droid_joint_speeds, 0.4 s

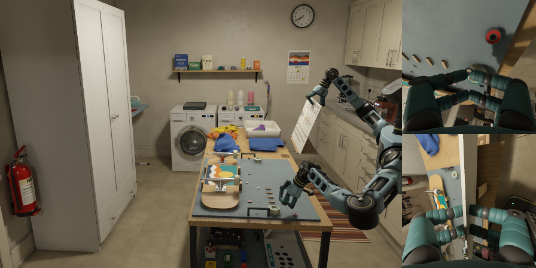R joints 118 67 -70 80 -85 111 -1, 483 -418 410, 42 13 -90, -86 -27 -44, 0, tips 19 -7 107, 19 6 108, -19 6 107, -19 -7 108. L joints 42 63 -50 125 50 -75 -12, 493 224 62, 50 -8 -86, -32 91 -27, 3, tips 19 9 109, 19 -10 110, -19 -6 108, -19 6 108. Torso joints 689. Base. Camera 237 1502 738, 45 -85 -26, -88 -47 -1

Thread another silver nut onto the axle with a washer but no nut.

[0.00, 0.00, 0.00, 0.00, 0.00, 0.00, 0.00, 1.00, 0.000, 0.000, 0.000, 0.000, 0.000, 0.000, 0.000, 0.000, 0.000, 0.000, 0.000, 0.000, -0.22, 0.25, 0.08, 0.16, -0.37, 0.29, 0.51, 1.00, 0.000, 0.000, 0.000, 0.000, 0.000, 0.000, 0.000, 0.000, 0.000, 0.000, 0.000, 0.000, 0.000, 0.000, 0.000, 0.000]
